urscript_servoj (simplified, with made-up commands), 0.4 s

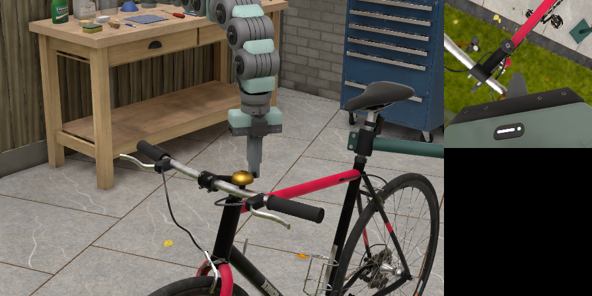R joints -35 31 28 -2 -3 -29 13, 740 -71 1089, 0 0 -100, 56 83 0, 0. Torso joints 466. Base. Camera 1726 -1243 1736, -63 69 -36, 73 68 1
servoj([-0.6088, 0.5436, 0.4904, -0.0276, -0.0472, -0.4999, 0.2229])
rq_move(255)
set_torso([0.466])
set_base([0.000, 0.000, 0.0000])

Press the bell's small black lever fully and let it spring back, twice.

servoj([-0.6174, 0.5435, 0.4955, -0.0279, -0.0503, -0.4977, 0.2218])
set_base([0.000, 0.000, -0.0003])
